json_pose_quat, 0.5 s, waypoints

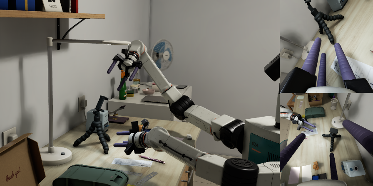R 442 -671 1066, 67 49 -56, 73 -30 61, 116. L 544 -450 839, 24 -93 -27, -87 -9 -48, 45. Camera 1252 956 1372, -49 -85 -20, -87 49 3
{"right": {"position": [0.442, -0.671, 1.066], "rotation": [0.045, 0.657, 0.591, 0.467], "gripper": 0.116}, "left": {"position": [0.544, -0.450, 0.839], "rotation": [0.233, 0.484, -0.634, 0.557], "gripper": 0.045}}

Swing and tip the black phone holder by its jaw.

{"right": {"rotation": [0.044, 0.655, 0.593, 0.466]}, "left": {"position": [0.537, -0.430, 0.863], "rotation": [0.234, 0.486, -0.632, 0.556], "gripper": 0.116}}
